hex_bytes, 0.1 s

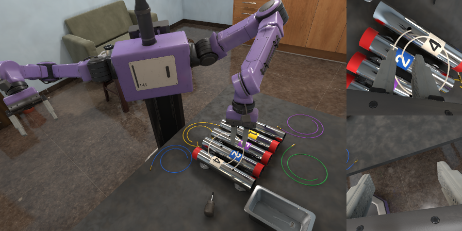R -517 428 520, 45 71 -55, -77 0 -64, 94. L 152 572 492, -9 97 -24, -94 0 35, 26. Base. Camera 737, -9 65 75, 99 13 0

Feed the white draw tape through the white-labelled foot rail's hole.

8008008008008008000007AA7FE7EC8567E76ACBC4800800800
